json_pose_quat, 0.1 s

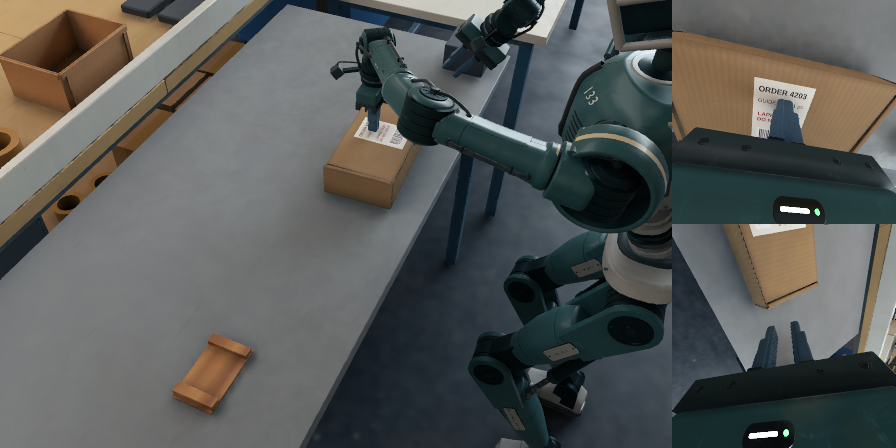R 441 -151 176, 58 5 -81, 81 7 59, 20. L 556 17 87, 1 0 -100, 8 -100 0, 0. Base. Camera 41 1148 1046, 33 -61 -72, -88 -47 -1
{"right": {"position": [0.441, -0.151, 0.176], "rotation": [0.208, 0.645, 0.700, 0.226], "gripper": 0.020}, "left": {"position": [0.556, 0.017, 0.087], "rotation": [0.002, 0.999, 0.038, 0.003], "gripper": 0.000}, "base": [0.000, 0.000, 0.000]}

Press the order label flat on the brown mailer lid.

{"right": {"position": [0.441, -0.151, 0.175], "rotation": [0.209, 0.644, 0.700, 0.227]}, "left": {"position": [0.556, 0.017, 0.083], "rotation": [0.001, 0.999, 0.038, 0.001]}}
